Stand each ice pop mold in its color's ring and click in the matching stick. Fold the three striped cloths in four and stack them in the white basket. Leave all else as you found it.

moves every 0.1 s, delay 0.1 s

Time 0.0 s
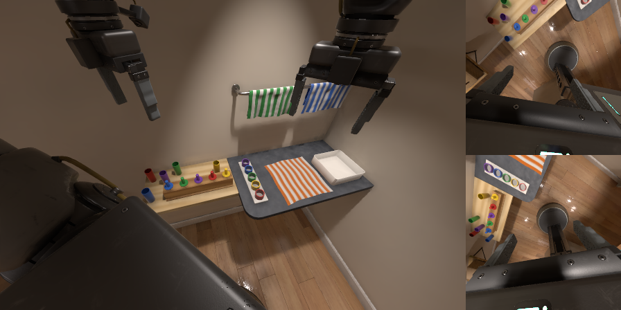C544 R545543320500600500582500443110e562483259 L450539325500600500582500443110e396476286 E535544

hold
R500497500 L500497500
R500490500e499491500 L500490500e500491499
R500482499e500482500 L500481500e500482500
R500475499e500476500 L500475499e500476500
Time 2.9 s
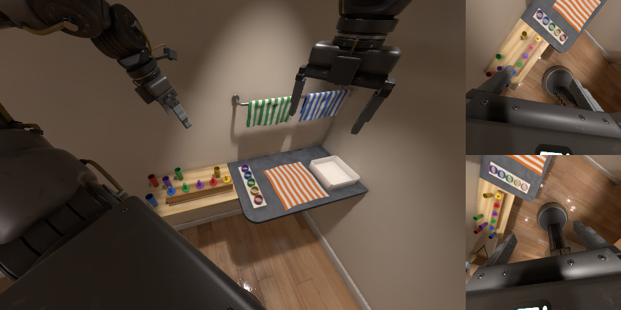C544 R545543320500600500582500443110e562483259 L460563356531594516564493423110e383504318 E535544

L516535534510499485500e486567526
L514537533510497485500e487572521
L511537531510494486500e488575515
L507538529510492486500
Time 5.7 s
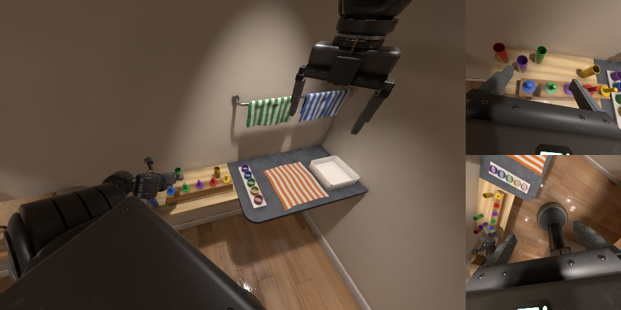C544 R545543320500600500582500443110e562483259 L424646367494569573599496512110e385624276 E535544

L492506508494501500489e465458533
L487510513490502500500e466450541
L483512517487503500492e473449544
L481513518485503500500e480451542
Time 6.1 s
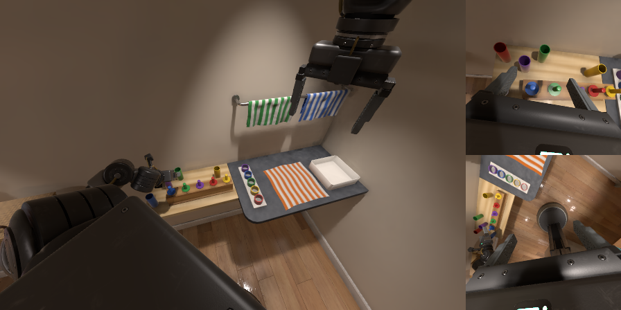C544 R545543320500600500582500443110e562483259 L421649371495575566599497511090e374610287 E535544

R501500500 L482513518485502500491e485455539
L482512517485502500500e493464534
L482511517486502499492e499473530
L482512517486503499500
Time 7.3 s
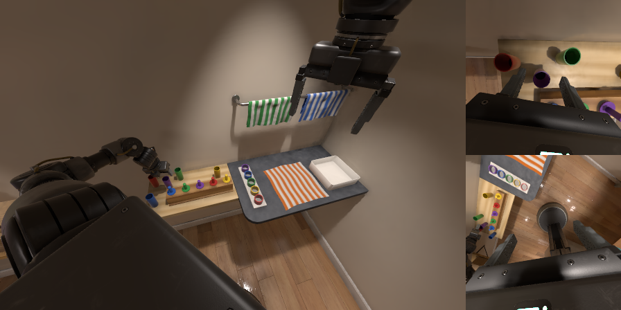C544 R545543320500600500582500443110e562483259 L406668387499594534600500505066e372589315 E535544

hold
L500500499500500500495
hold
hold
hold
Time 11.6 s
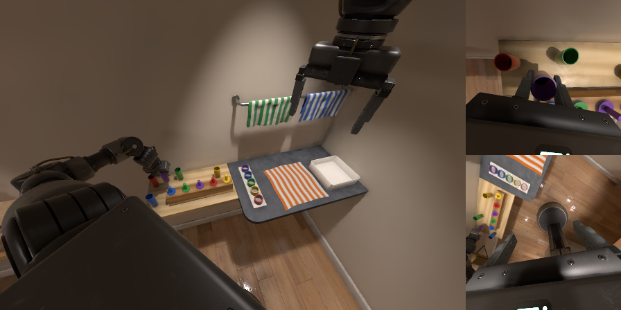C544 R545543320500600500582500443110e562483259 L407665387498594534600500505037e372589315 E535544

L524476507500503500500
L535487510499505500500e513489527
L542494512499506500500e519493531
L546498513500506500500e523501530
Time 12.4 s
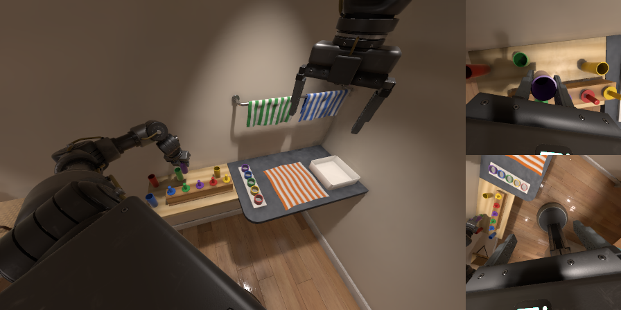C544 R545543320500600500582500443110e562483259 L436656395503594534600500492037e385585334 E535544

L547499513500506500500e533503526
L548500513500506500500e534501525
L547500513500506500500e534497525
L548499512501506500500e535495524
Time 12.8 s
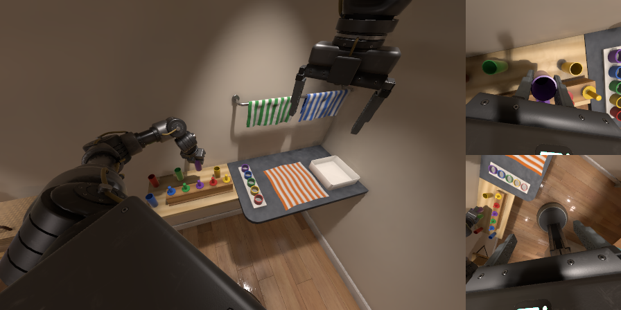C544 R545543320500600500582500443110e562483259 L455657400505594533599500483037e398586344 E535544

L547499512501506500500e536498521
L547499512500506500500e538498519
L546499512500506500500e539501516
L547499513500506500500e541502514
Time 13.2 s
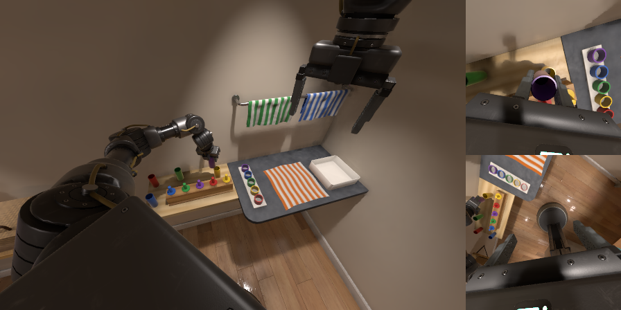C544 R545543320500600500582500443110e562483259 L474656405508594533597500475037e413585353 E535544

L547500512500506500500
L547501512500506500500
L547501512501505500500
L547503512501504500500
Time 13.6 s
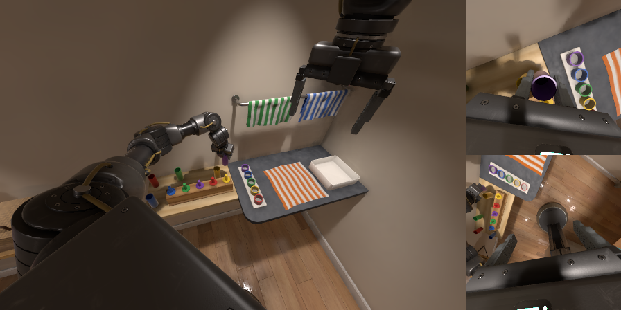C544 R545543320500600500582500443110e562483259 L492657410511594531594500467037e430586358 E535544

L547503512501503500500
L546504512500503500500
L545505512500503500500
L538511510500503500500
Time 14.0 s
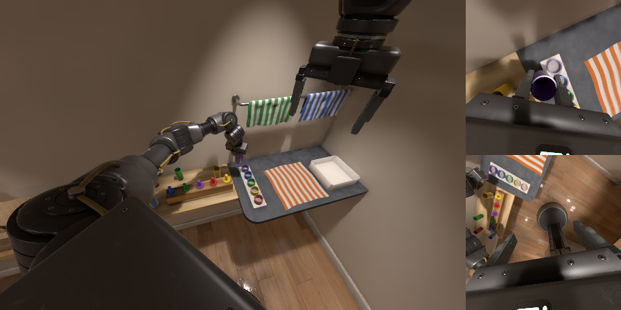C544 R545543320500600500582500443110e562483259 L511658415512594531593500463037e449586360 E535544

L529518508
L516522504501501499500
L506521501
L499514500
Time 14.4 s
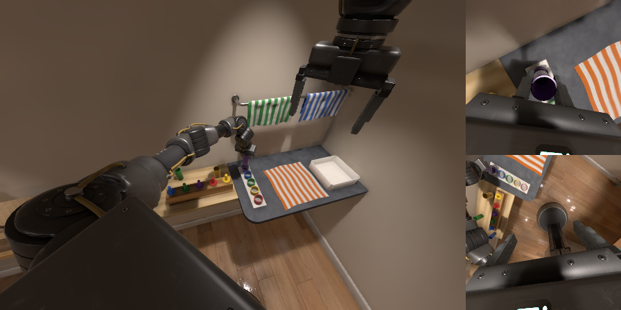C544 R545543320500600500582500443110e561483259 L521665418513594531592500460037e465587358 E535544

L499506500500500500500
hold
hold
hold
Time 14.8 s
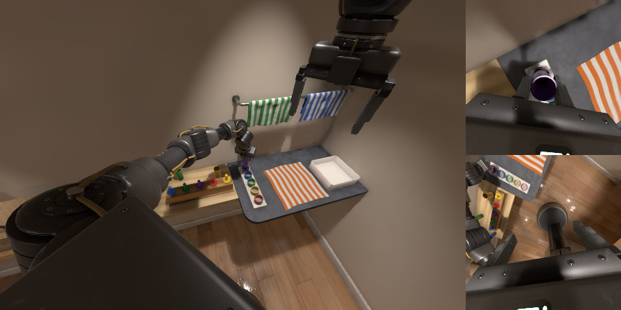C544 R545543320500600500582500443110e562483259 L521668418513594531592500460037e466588357 E535544

L499507500
L499513500
L499512500500499500500
hold
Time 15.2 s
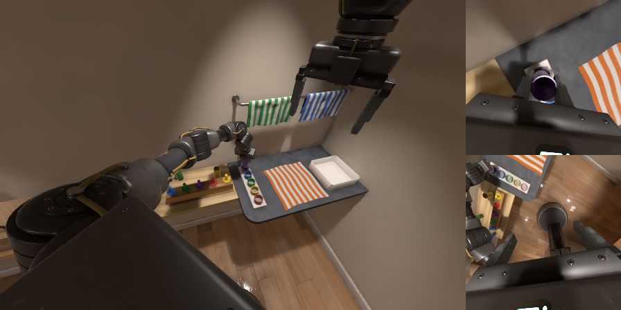C544 R545543320500600500582500443110e562483259 L521671418513594531592500460037e467589357 E535544

hold
hold
hold
L500501500
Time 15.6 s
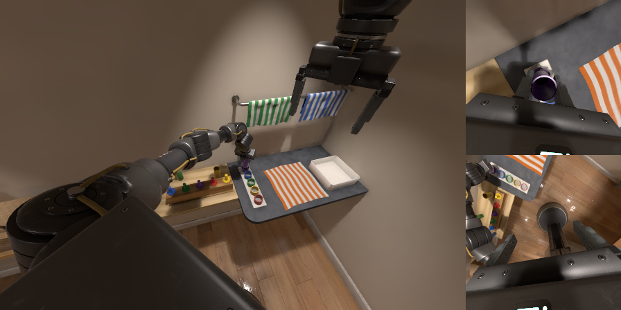C544 R545543320500600500582500443110e562483259 L521672418513594531592500461037e467590356 E535544

L500503500
L501504499
L500505499
L500506500
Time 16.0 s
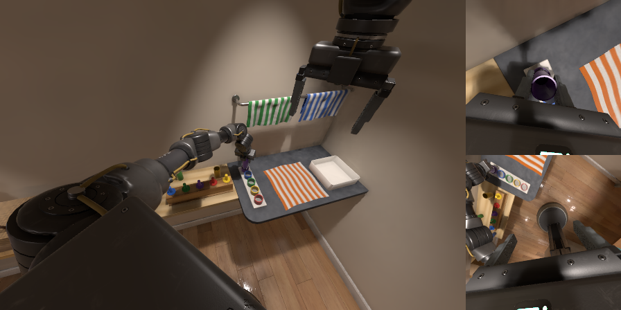C544 R545543320500600500582500443110e562483259 L521673418513594531592500461037e468590356 E535544

L500506500
L501506500
L500506500
L500506500
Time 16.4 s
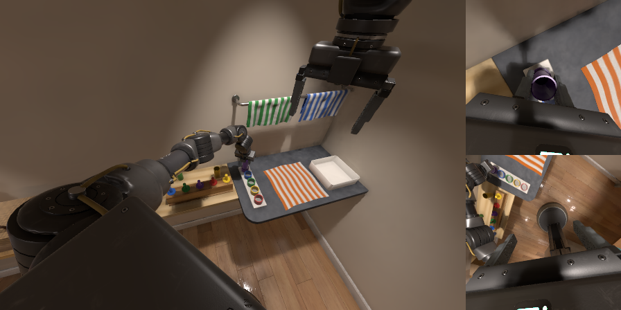C544 R545543320500600500582500443110e562483259 L521676418513594531592500461037e469591355 E535544

L500505499
L501505499
L500505500
L500506500
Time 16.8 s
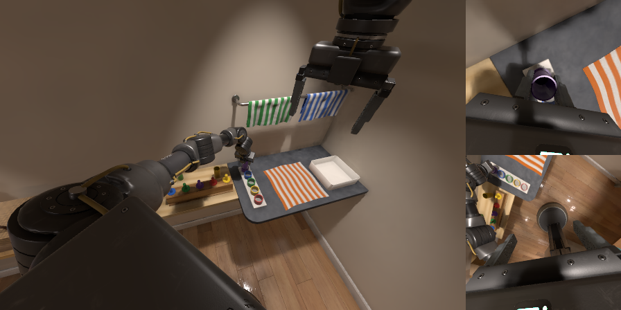C544 R545543320500600500582500443110e562483259 L521678418513594532592501461037e470592355 E535544

L500506500
L501506500
L501506499
L500505499500501501500
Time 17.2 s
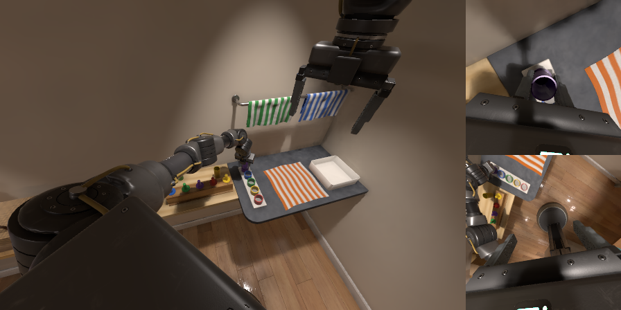C544 R545543320500600500582500443110e562483259 L521680418513594531592500461037e472593354 E535544

L500505499
L500500499500500500500
hold
hold
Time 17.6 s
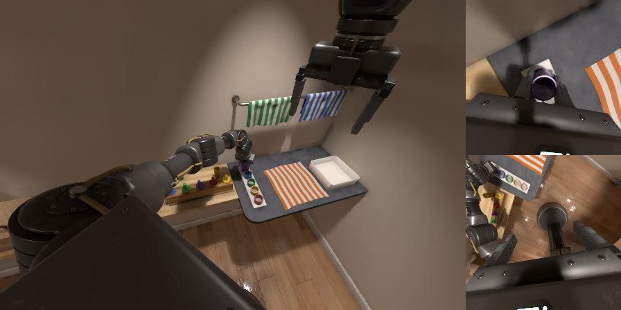C544 R545543320500600500582500443110e562483259 L521681418513594532592501461037e473593354 E535544

L500500500
hold
hold
L500500500499500500517
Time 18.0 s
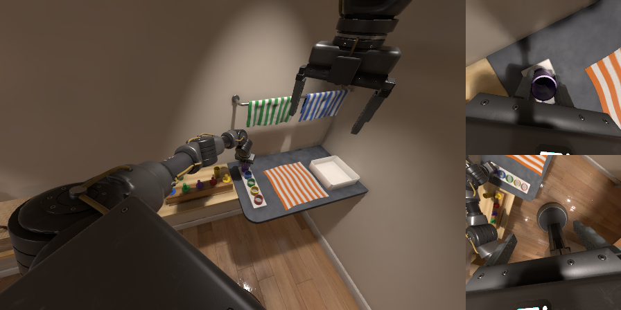C544 R545543320500600500582500443110e562483259 L521681418513594532592501461037e472593354 E535544

hold
hold
hold
hold
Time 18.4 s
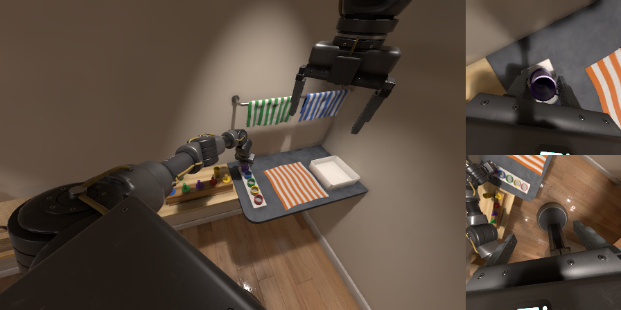C544 R545543320500600500582500443110e562483259 L521681418513594531592500461054e473593353 E535544

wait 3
L500489500
L500477499
L499464500
L497459498
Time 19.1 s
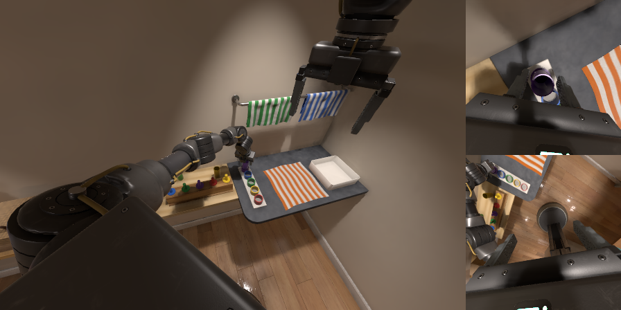C544 R545543320500600500582500443110e562483259 L521675418513594531592500461054e470592355 E535544

L491462495
L483470489500499500503
L473482483500498500500
L464491478500498500496
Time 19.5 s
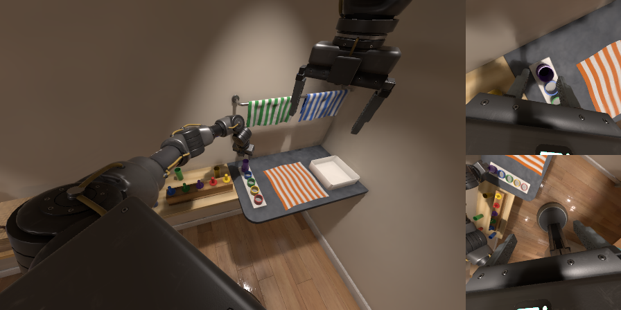C544 R545543320500600500582500443110e562483259 L517661415513594532592500461054e460588359 E535544

L459497476500498500496
L457498475499497500500e451503496
L458498474499497500495e452496496
L458498474499497500500e453490496
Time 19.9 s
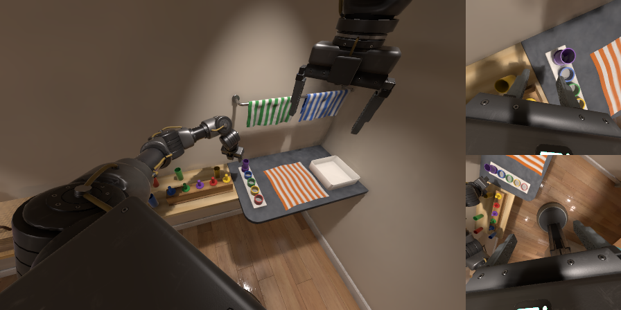C544 R545543320500600500582500443110e562483259 L501659406512594532594500465053e441590358 E535544

L458499473e453486495
L457500473499498500506e454486493
L457500473499497500497e456488490
L457501473500497500500
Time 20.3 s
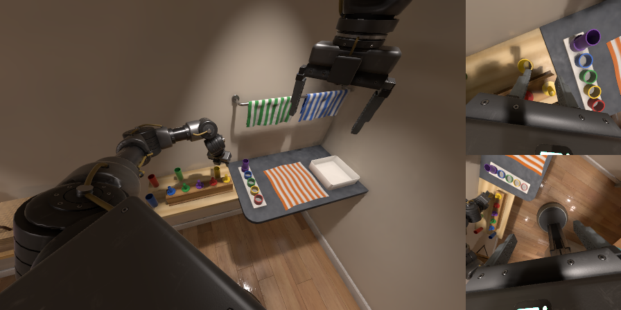C544 R545543320500600500582500443110e562482259 L484658396511594533595501468047e422585356 E535544

L459502473500498500500
L459504473499499500496
L460505473
L461506474
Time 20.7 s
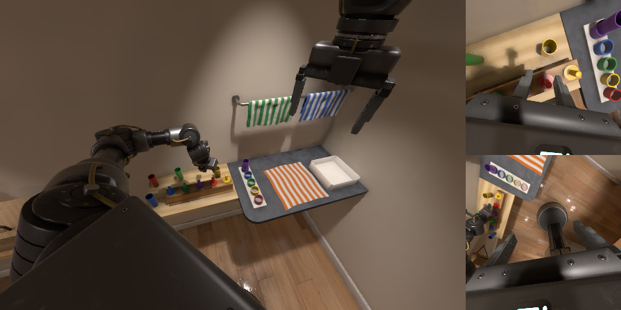C544 R545543320500600500582500443110e562483259 L468659386510594533595500470041e405582350 E535544

L469506478
L477504484
L488502492
L496501497
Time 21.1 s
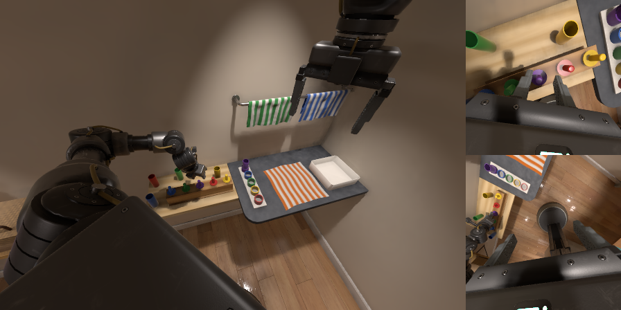C544 R545543320500600500582500443110e562483259 L456661378510594533596500470041e393577344 E535544

hold
L501500500
hold
L500502500500500500503
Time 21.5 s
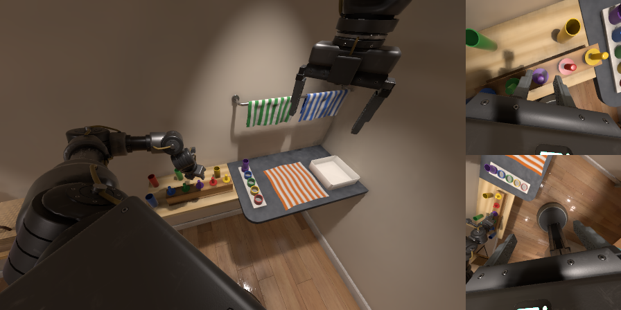C544 R545543320500600500582500443110e562483259 L456661378510594533595500470041e391577343 E535544

L500507500
L500513500500500500497
L500518500500500500496
L500520500
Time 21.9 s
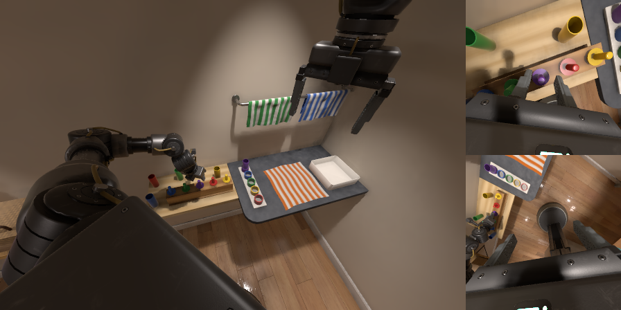C544 R545543320500600500582500443110e562483259 L456665378510594533595500470044e392578343 E535544

L501521500500500500496
L500519500500500500496
L500515500
L500509499
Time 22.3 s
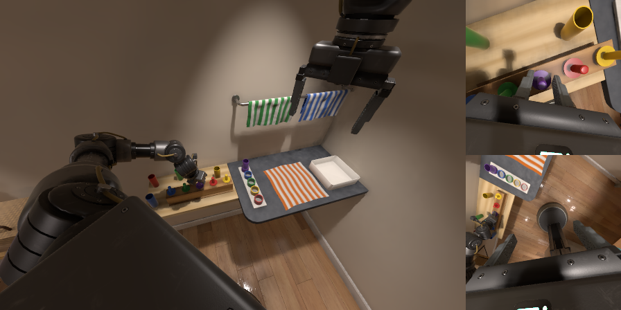C544 R545543320500600500582500443110e562483259 L456673378510594532595500470036e393582342 E535544

hold
L500500500
hold
hold
L500500500
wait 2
L500500499500500500464
hold
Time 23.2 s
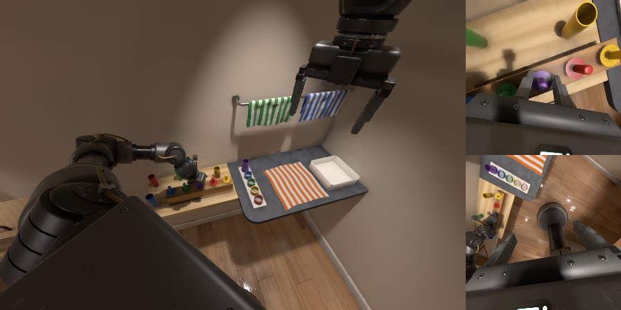C544 R545543320500600500582500443110e562483259 L456674378510594533595500470036e393583342 E535544

hold
hold
hold
hold
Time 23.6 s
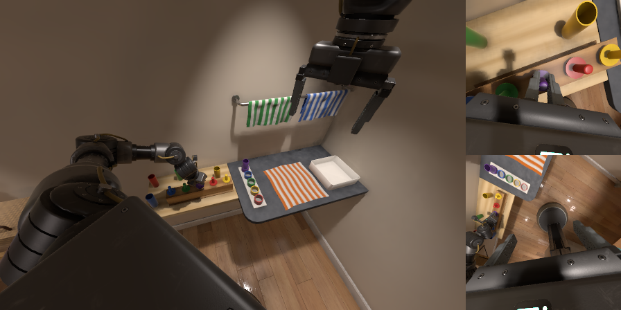C544 R545543320500600500582500443110e562483259 L456674378510594533595500470015e393583342 E535544

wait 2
L500494500
L500487500
L500479500
L501475500
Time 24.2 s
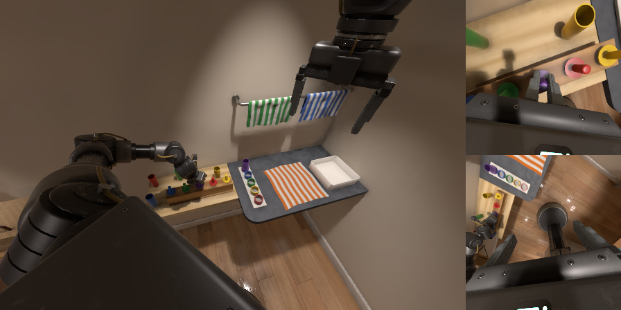C544 R545543320500600500582500443110e562483259 L456672378510594533595500470015e392582342 E535544

L501473500
L501472500
L500472500500500500500
L500473500
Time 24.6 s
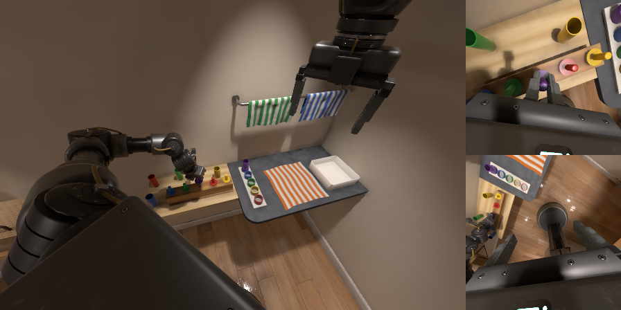C544 R545543320500600500582500443110e562483259 L456662378510594533595500470015e391578343 E535544

L500479500
L500485499
L500492500
hold
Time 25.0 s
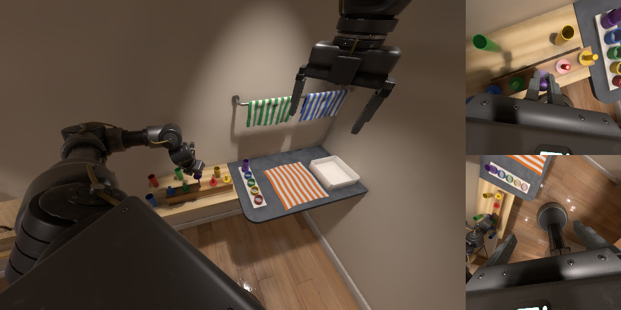C544 R545543320500600500582500443110e562483259 L456653378510594533595500470014e391574343 E535544

hold
L505497509
L511494519e512502509
L518491529e521502515
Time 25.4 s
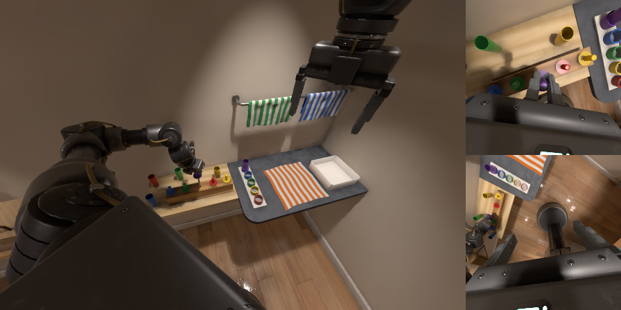C544 R545543320500600500582500443110e562483259 L456652379510594533595500470014e391574344 E535544

L523491535e527506517
L532493533500501500500e534506520
L538497527e537503521
L543498523501502500500e541499522
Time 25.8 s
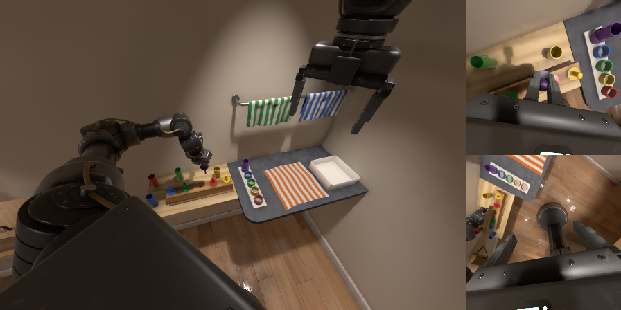C544 R545543320500600500582500443110e562483259 L465649391511594532595500470014e401576350 E535544

L544499521501503501500e543499520
L545499521501503501500
L544499521500503500500
L544500521
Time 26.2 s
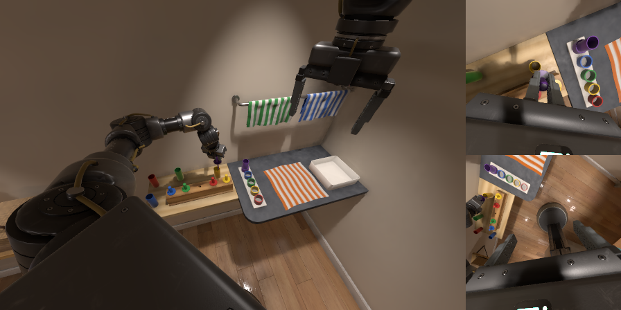C544 R545544320500600500582500443110e562483259 L483649400511594532594501466014e419576358 E535544

L545500521500502500500
L544499520501503500500
L544499520501503500500
L544499520501502500500
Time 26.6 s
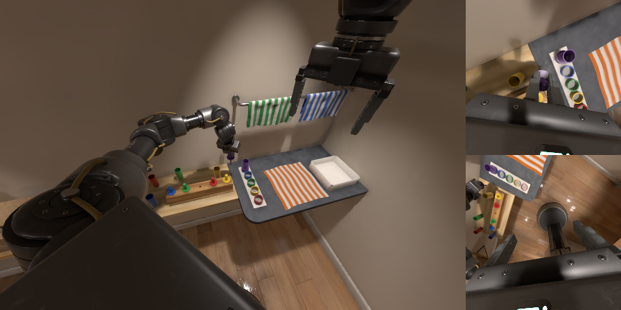C544 R545544320500600500582500443110e562483259 L500649408512594531593500463014e437577362 E535544

L544502520501502500500
L538509517
L530517514
L517522508
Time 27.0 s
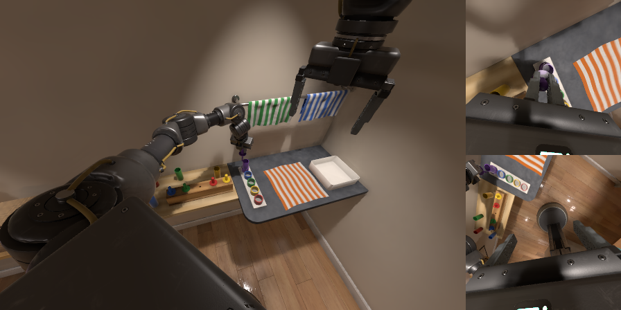C544 R545544320500600500582500443110e562483259 L517650416513594531592500460014e457577362 E535544

L506521503
L500514500
hold
hold
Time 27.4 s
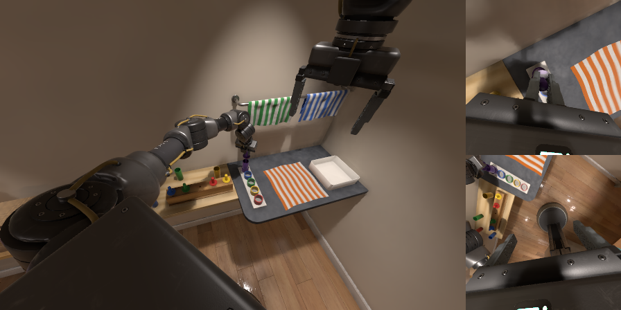C544 R545544320500600500582500443110e562483259 L522658418513594532592501460014e464580360 E535544

L499500499
hold
hold
L500503500
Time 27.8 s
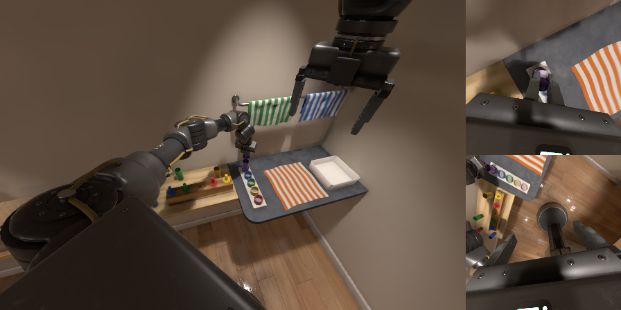C544 R545544320500600500582500443110e562483259 L521658418513594532592500460014e464580361 E535544

L500508500
L500512499499500500500
L499514499
L499512499
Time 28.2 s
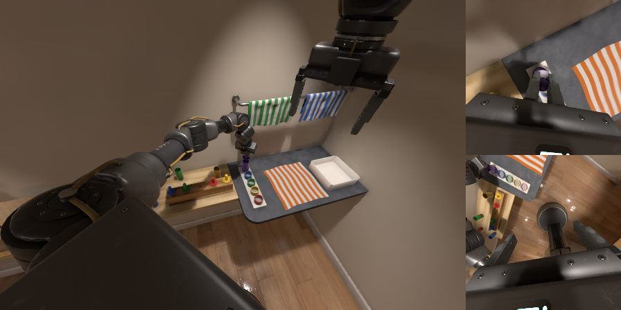C544 R545544320500600500582500443110e562483259 L521661418513594531592500461014e465581360 E535544

L499510499
hold
hold
hold
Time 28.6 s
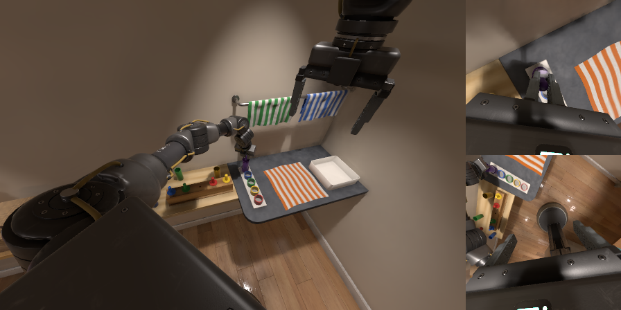C544 R545544320500600500582500443110e562483259 L521665418513594531592500461014e466584359 E535544

hold
L501500500
hold
L501501500
L500502500
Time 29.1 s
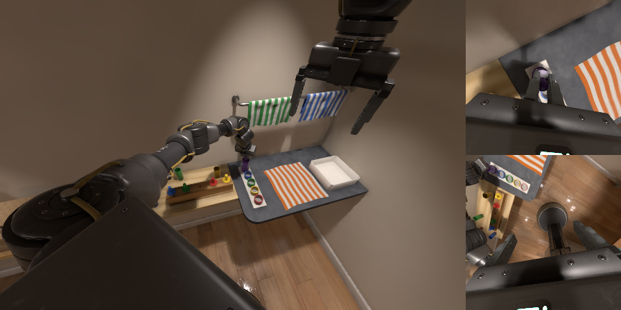C544 R545544320500600500582500443110e562483259 L521665418513594531592500460014e466584359 E535544

L500503500
L500503500
L500503500
L500503500
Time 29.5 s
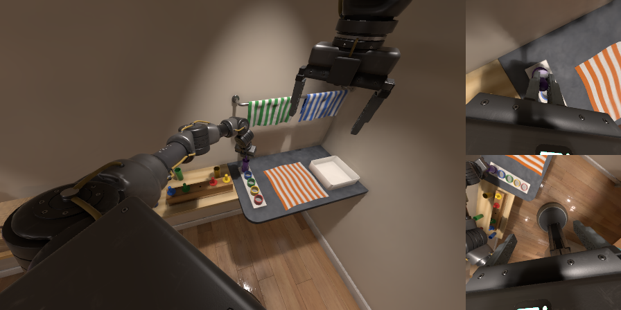C544 R545544320500600500582500443110e562483259 L521666418513594531592500460014e466584359 E535544

L500503500
L500503500
L500503500
L500504500
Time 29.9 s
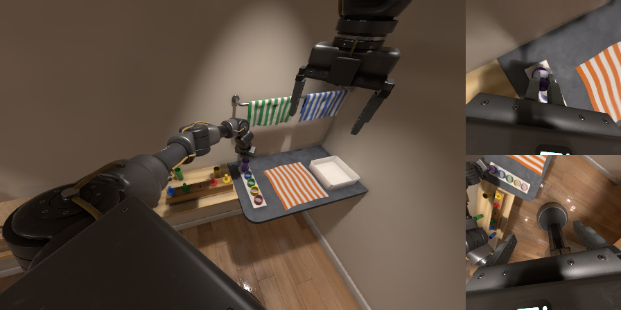C544 R545544320500600500582500443110e562483259 L521668418513594531592500461014e467585359 E535544

L500505500
L500506500
L500507500
hold
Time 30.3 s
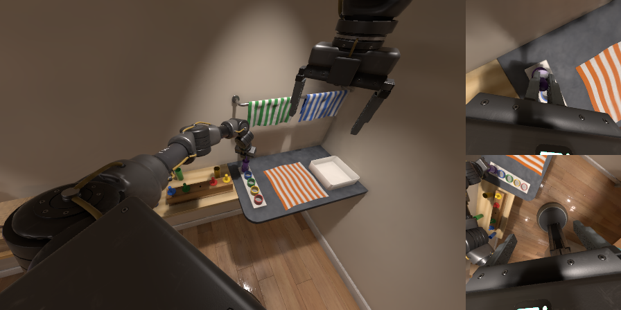C544 R545544320500600500582500443110e562483260 L521668419513594531592500461014e468585359 E535544

hold
L500504500
L500501500
L500499500
L500496500
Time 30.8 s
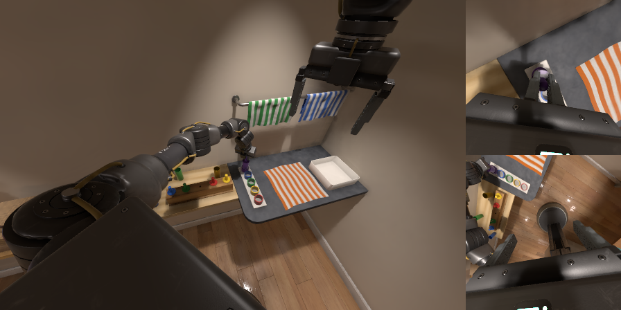C544 R545544320500600500582500443110e562483259 L521668418513594531592500461014e467585359 E535544

L500493500
L500491500
L500494499
L500497499
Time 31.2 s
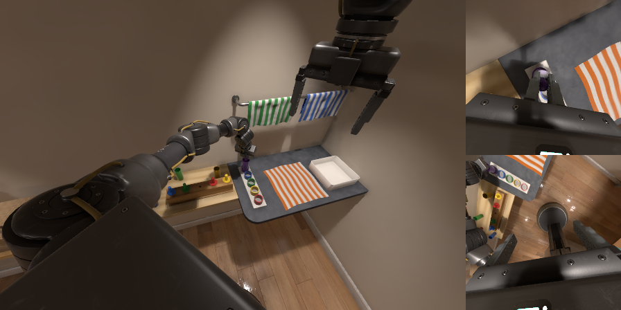C544 R545544320500600500582500443110e562483259 L521665418513594531592500460014e466584359 E535544

hold
hold
L500501500
L500503500
